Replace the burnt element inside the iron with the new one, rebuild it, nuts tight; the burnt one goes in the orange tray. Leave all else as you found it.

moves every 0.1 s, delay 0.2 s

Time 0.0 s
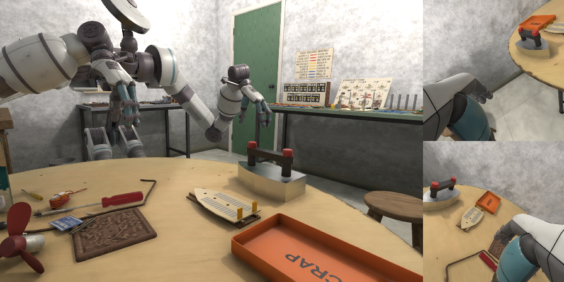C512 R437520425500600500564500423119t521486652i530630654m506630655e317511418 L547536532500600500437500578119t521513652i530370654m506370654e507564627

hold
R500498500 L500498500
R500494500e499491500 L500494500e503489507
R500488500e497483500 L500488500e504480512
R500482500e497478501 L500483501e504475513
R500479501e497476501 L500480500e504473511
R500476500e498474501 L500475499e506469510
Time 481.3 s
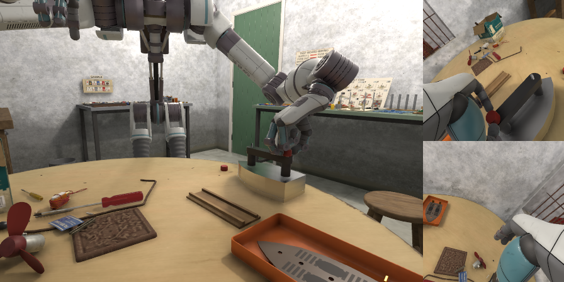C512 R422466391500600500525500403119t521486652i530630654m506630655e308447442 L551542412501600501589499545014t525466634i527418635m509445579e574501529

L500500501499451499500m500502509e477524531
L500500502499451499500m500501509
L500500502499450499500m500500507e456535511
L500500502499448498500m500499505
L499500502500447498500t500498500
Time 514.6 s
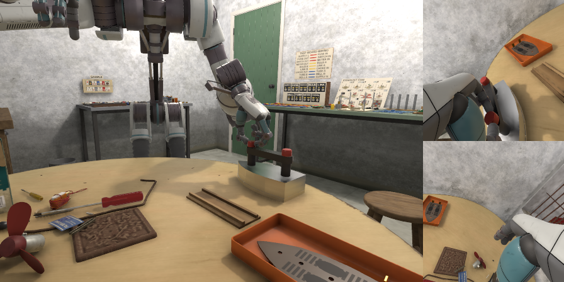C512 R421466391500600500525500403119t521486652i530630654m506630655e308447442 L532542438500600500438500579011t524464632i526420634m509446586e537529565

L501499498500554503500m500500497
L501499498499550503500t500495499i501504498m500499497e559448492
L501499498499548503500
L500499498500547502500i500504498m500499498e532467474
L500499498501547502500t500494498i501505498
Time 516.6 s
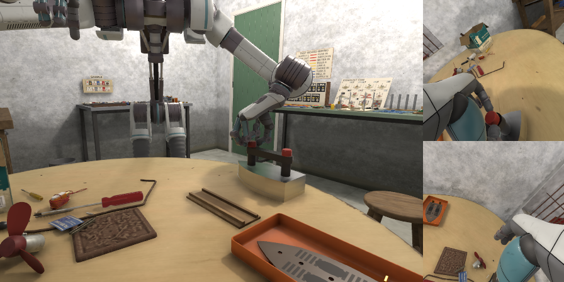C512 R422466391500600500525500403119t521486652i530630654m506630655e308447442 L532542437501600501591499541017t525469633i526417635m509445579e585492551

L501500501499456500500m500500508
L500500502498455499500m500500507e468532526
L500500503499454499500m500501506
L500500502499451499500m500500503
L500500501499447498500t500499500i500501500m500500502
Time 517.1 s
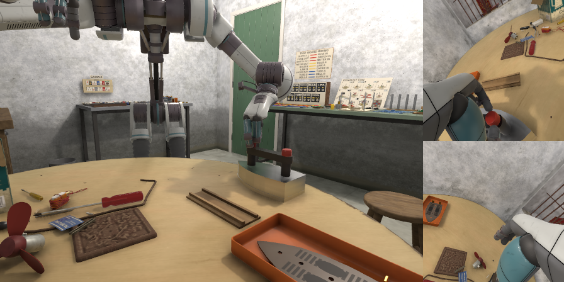C512 R422466391500600500525500403119t521486652i530630654m506630655e308447442 L532542437500600501530499595018t524469633i525415635m509445589e577500568

L499500502500445498500t500496500i501504500
L498499502500446498500t500492500i501507500
L498499501501459498500t500490500i501510500
L498500501501479498500t500500499i499500500m500500499
L500500500501493498500t501500498i500500498m500500497
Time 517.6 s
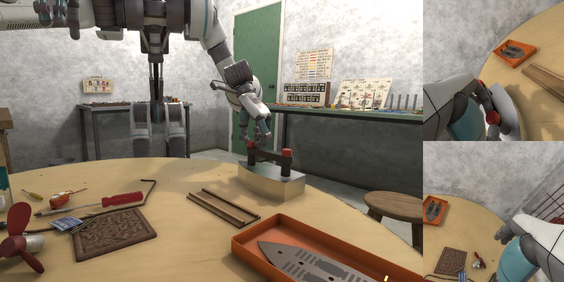C512 R422466391500600500525500403119t521486652i530630654m506630655e308447442 L532542438498600500438499579013t524465633i526419635m509446593e542526566

L501500500501498498500t502497497i501503497m500501496
L501500500500512499500m500500496
L500500499500535500500t501494499i501505499m500500496
L501499498500550500500m500500496
L502499498500554501500t500495499m500500496
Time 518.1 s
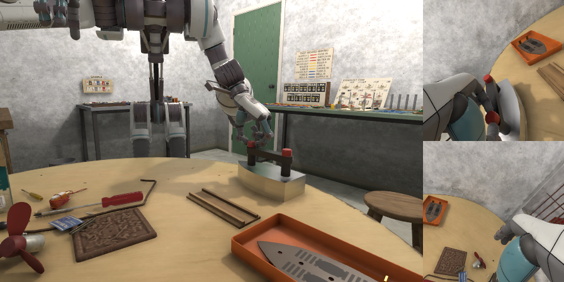C512 R422466391500600500525500403119t521486652i530630654m506630655e308447442 L532543438500600500429500571010t525464632i526421634m509446589e537529563

L501499498499553502500i501505499m500500496
L500499498499551502500m500500496
L500499498500549502500m500500496
L500499498500546503500
L499499498500544503500t500494499i500506498m500499497e528470475
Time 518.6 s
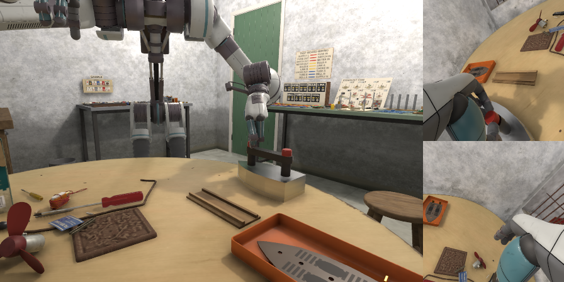C512 R422466391500600500525500403119t521486652i530630654m506630655e308447442 L532543437503600500517499599009t525463633i527421635m509446583e573504570

L499499498500544502500
L499499499501547502500e506494463
L498500499501549502500
L497500499501552501500
L497500500501556501500
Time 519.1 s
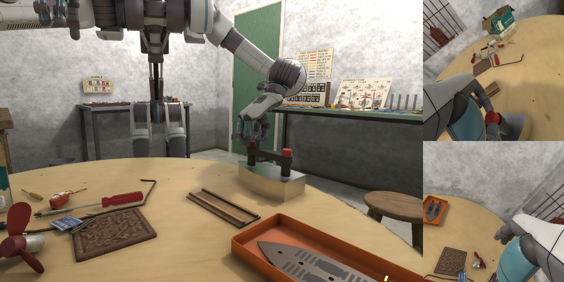C512 R422466391499600500525500403119t521486652i530630654m506630655e308447442 L532542437502600499585499552010t524463633i526421635m509445579e587490555

L498499499501544501500
L498499499502521500500
L499499500
hold
hold
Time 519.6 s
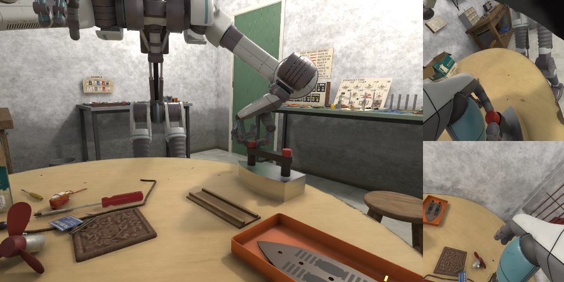C512 R422466391499600500525500403119t521486652i530630654m506630655e308447442 L531542436500600499597500477010t524463633i526421635m509445579e584490534

hold
hold
L499499500
hold
hold
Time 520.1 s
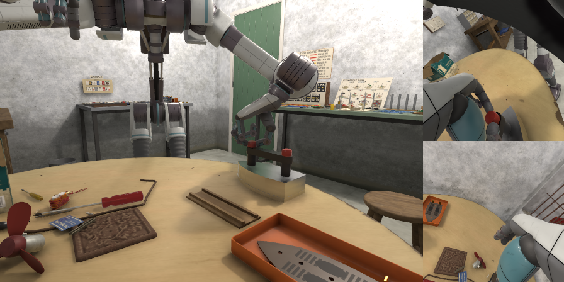C512 R422466391500600500525500403119t521486652i530630654m506630655e308447442 L531542436500600500597500477010t524463634i526421635m509445579e584491533

L499499500500501500500t500496498i501504498
L499499500500502500500t500499499i500501499
L499499500500503501500t500501500i500499500
L499500500500499500500
L500500500500477500500i500499500
L502500500500454500500t500501500i500499500
L502500502500447500500t500503500i500496500
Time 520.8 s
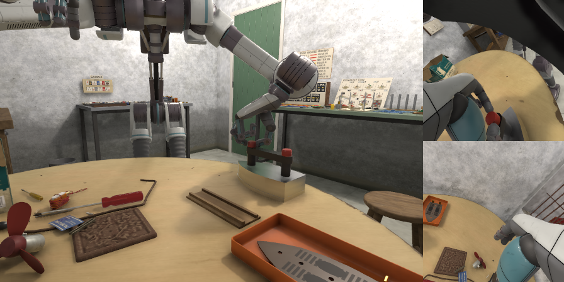C512 R422466391500600500525500403119t521486652i530630654m506630655e308447442 L531542436500600500597500476012t525465634i526420636m509445579e583491532

L502499502499448500500t500505501i499495500m500501505
L502499501498452500500t500504500m500500507
L501500501498455500500t500501499m500500507e497502540
L501500501498457500500m500500508
L501500501499457500500m500500507e480521529
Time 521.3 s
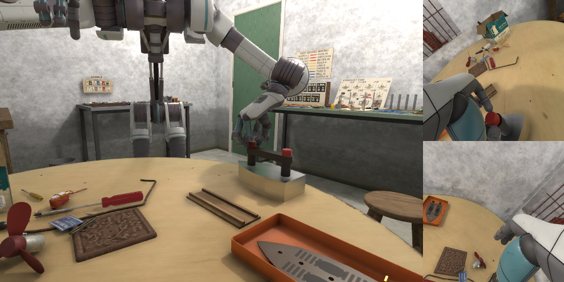C512 R422466391500600500525500403119t521486652i530630654m506630655e308447442 L532542437500600501580499560019t524470634i525415636m509446583e587489556

L500499502499457499500m500500505
L500500502499455499500
L500501502499451498500m500500501e444554509
L500501502500447498500t500499500i500502499
L500500502500446498500t500495500i501506500
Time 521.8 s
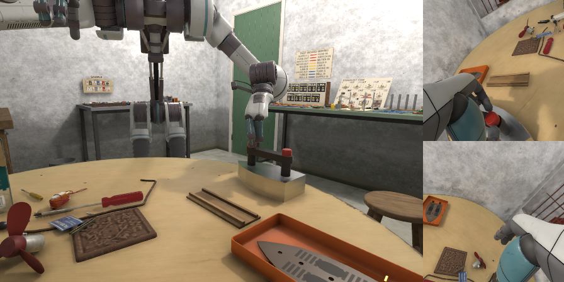C512 R422466391500600500525500403119t521486652i530630654m506630655e308447442 L532542437499600501511499599019t524469633i525415636m509445592e575502570

L499499501500446497500t500492500i501509500
L498499501500461497500t500489500i501505500
L498499500501482498500t500497500i500501499
L500500501501494498500t501503499i501503498m500500499
Lt501501498i501506497m500500496
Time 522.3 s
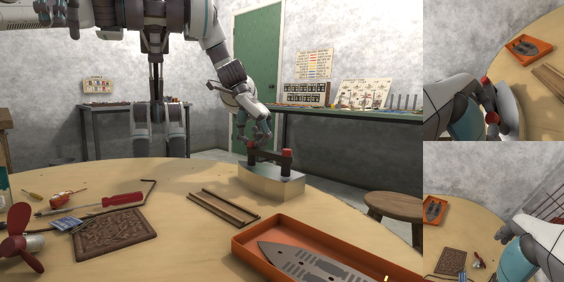C512 R421466391500600500525500403119t521486652i530630654m506630655e308447442 L532542438499600499429500570010t524463634i526420636m509445592e540528563

L501500499500514499500t501499498e521489509
L500500498500537500500m500500496
L501500499500550500500t501497499i501505498m500500496
L501499500500554501500t500495499i501507498m500500496
L500499499500553502500m500500496
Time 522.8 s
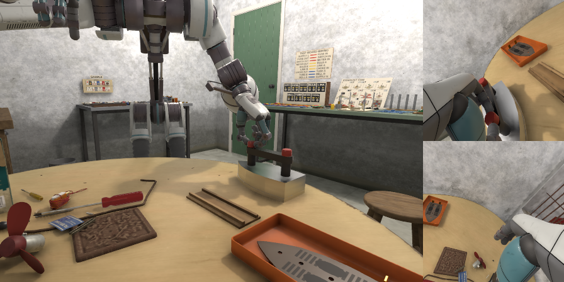C512 R421466391500600500525500403119t521486652i530630654m506630655e308447442 L532542438501600501444500583011t524465633i526422635m509445588e548523566

L500499499500550502500m500500496
L500499499499547503500m500500496
L500499499500545503500m500500496e538458482
L500499499500543502500
L500499499500543502500m500499498
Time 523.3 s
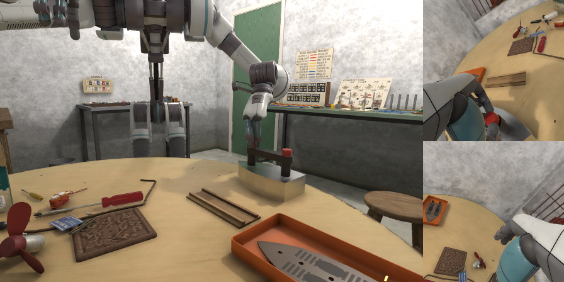C512 R422466391500600500525500403119t521486652i530630654m506630655e308447442 L532542437502600500535499594010t524464633i526422635m509445582e581495567

L500500499500544502500e505495466
L499500499501546502500
L498500499501550501500
L498500499501555500500
L498499499501548501500t500497499i500503499
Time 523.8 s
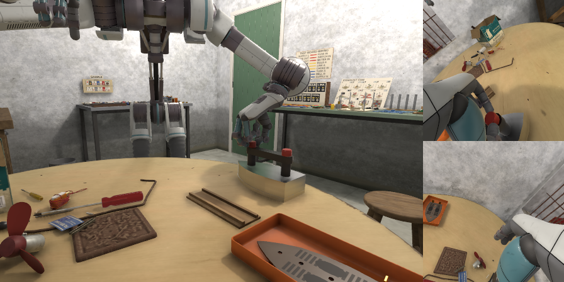C512 R422466391499600500525500403119t521486652i530630654m506630655e308447442 L531542437501600499592500538011t524464633i526422635m509444579e588488551

L499499499501527501500t500499500i500501500
L499499500501509500500t500501500i500499500
L500499500501503499500t499501500
L500500500501491500500t499501500i500499500
L501501499501467500500t499501500i500499500
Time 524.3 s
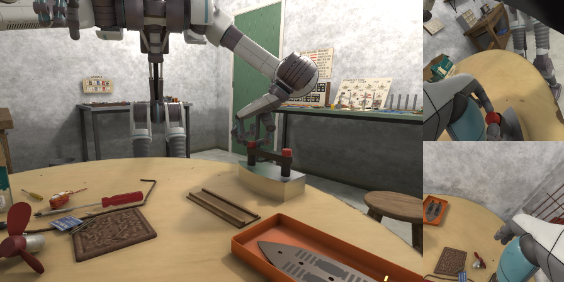C512 R422466391499600500525500403119t521486652i530630654m506630655e308447442 L531542437500600499597500475012t525465633i526421636m509444579e585489533

L502501500500450500500t499505500i499495499
L503499502499448500500t500506500i499494499m500501506
L503498502499452500500m500500507
L502499501499455500500t500500499m500500507
L500500501498457500500t500497500m500500507e497502537
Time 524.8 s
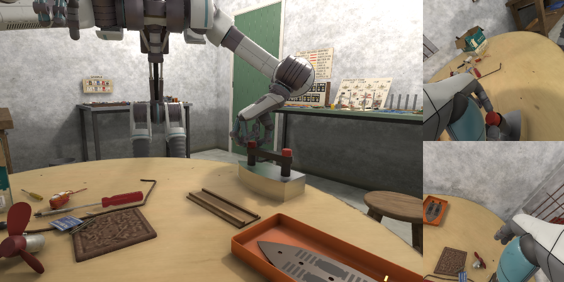C512 R422466391500600500525500403119t521486652i530630654m506630655e308447442 L531543436501600501594499535019t524470633i526417635m509445580e588487548

L500500501498459500500m500501506
L500499502498459500500m500501505
L500499502499458499500e471533522
L500500502499456499500m500500502
L500500501499452498500
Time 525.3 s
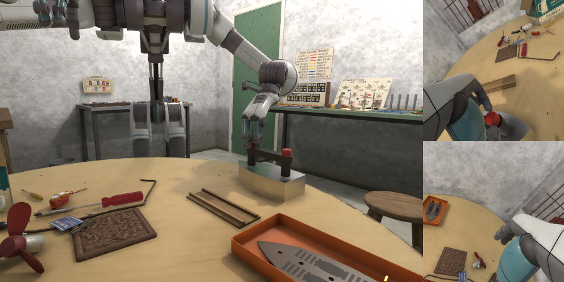C512 R422466391500600500525500403119t521486652i530630654m506630655e308447442 L532542437500600501540499592019t524469633i525415635m509446591e585490566

L500500502500448498500t500499500i500501500
L499500502500446498500t500496500i500505500
L499500502500447498500t500493500i501508500
L498499501500464498500t500490500i501510501
L498499500501485498500t500500499i500500499m500500499
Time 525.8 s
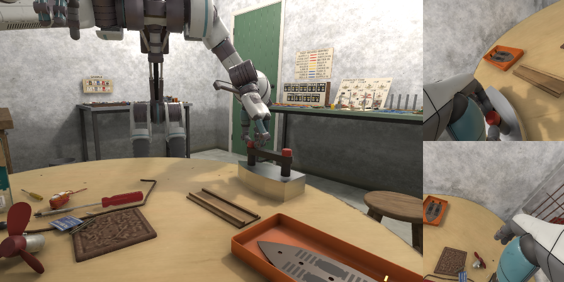C512 R422466391500600500525500403119t521486652i530630654m506630655e308447442 L532543438498600500452499588017t524468633i525416635m509446593e556518568

Lt501500498i501501498m500500497
Lt502497497i501504496m500501496
Lm500500496
Lt501495499i501506499m500500496
L500500500500508499500m500500496
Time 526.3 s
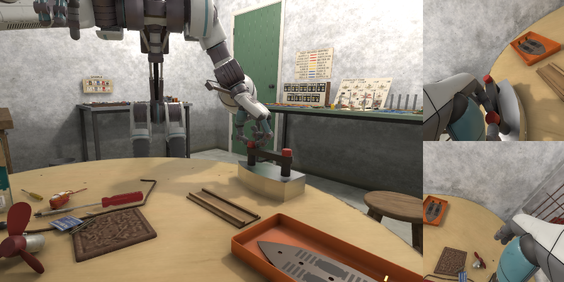C512 R422466391499600500525500403119t521486652i530630654m506630655e308447442 L532542438499600500426500568011t524464633i526420635m509446590e543526562

L501500499500528499500m500500496e540476518
L501500499500546500500t501495499i501506498m500500496
L501500499500553501500m500500496
L501500499500553502500t500494498m500500496
L500500498500549502500
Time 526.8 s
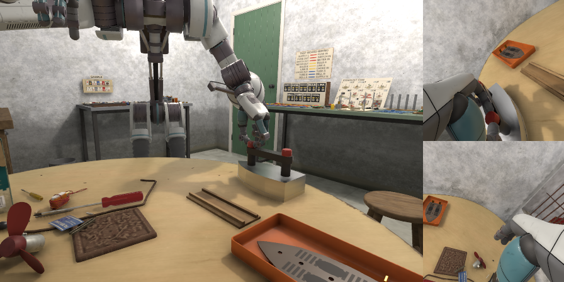C512 R421466391500600500525500403119t521486652i530630654m506630655e308447442 L532542438502600501457500590010t525463633i527421635m509446584e558517567

L500499498500545502500m500499497
L500499498500543503500
L500500498500542503500e526469480
L500500498500542502500
L499500499500543502500
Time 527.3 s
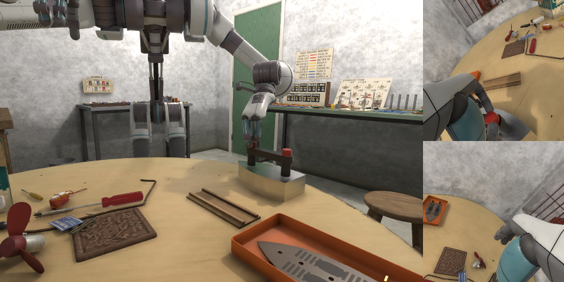C512 R422466391500600500525500403119t521486652i530630654m506630655e308447442 L532542437502600500544499590010t524463633i526421635m509445579e587489565

L499499499501545502500e499502464
L499500498501547501500
L498500499501551501500
L497500499501553501500t500496499
L498499499502537501500t500499500i500502499
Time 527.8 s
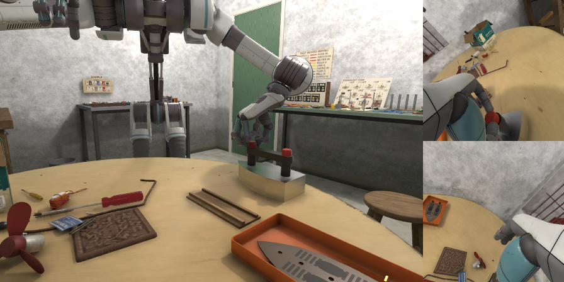C512 R422466391499600500525500403119t521486652i530630654m506630655e308447442 L531542437501600499596500529010t525463633i526421635m509445579e589485548

L498499499502516500500t500501500i500499500
L499499500501505499500
L499500500500500500500i500499500
L500501500501479500500t500501500i500499500
L501501500501456500500t500503500i500497500
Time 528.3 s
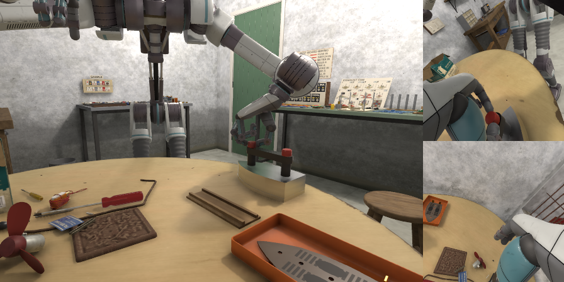C512 R422466391500600500525500403119t521486652i530630654m506630655e308447442 L531542437500600499597500475012t525464633i526419636m509445579e586487532

L502500501500448500500t500505501i500496500
L502499502499450500500t500504500
L501499502498453500500t500502500m500501505
L501499501498457500500i499499500m500500507
L501499501498460500500m500500507
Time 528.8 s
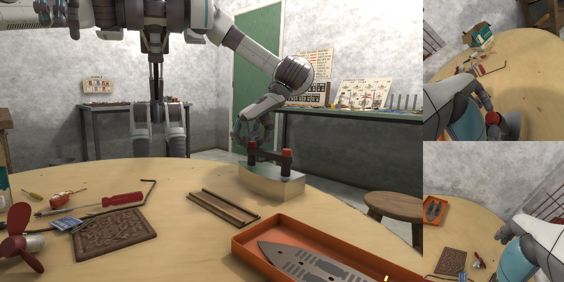C512 R422466391500600500525500403119t521486652i530630654m506630655e308447442 L532543437501600501590499543018t525469633i526416636m509445579e590485551

L500500501498460500500m500500508e489513527
L500500501499460500500m500500507
L500500502499459499500
L500499501499456499500m500500503e457548514
L499500502499451499500
